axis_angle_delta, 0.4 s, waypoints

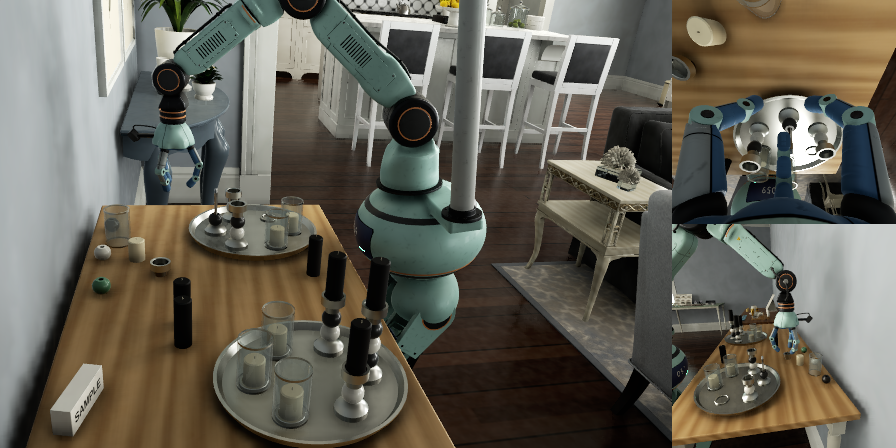R 525 -81 148, -1 0 -100, -50 -86 1, 53, tips 0 -35 146, 29 18 146, -30 17 146. Base. Camera 488 1328 650, -24 -89 -39, -97 22 9

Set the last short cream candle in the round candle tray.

position: 7.9 11.3 -3.9; rotation: 0.00 0.00 1.00 28.2; gripper: 5.4; thumb: 0.0 0.1 0.0; index: 0.0 0.0 0.0; middle: 0.1 -0.1 0.0
base: 0.0 0.0 0.0
